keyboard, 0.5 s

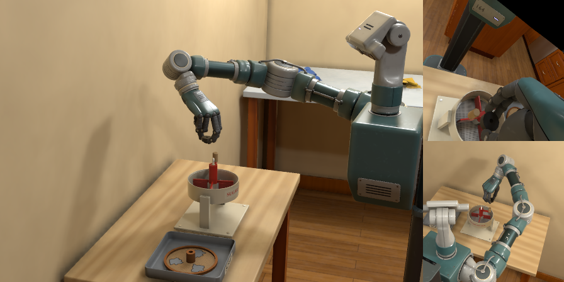R -11 595 1627, 0 100 0, 73 0 -68, 22, tips 15 27 124, 24 64 126, 6 65 124, -10 42 56, -22 42 51. Base. Camera 826, 0 35 94, 100 0 0

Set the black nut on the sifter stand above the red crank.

> d16 f10 s47 q34 x14
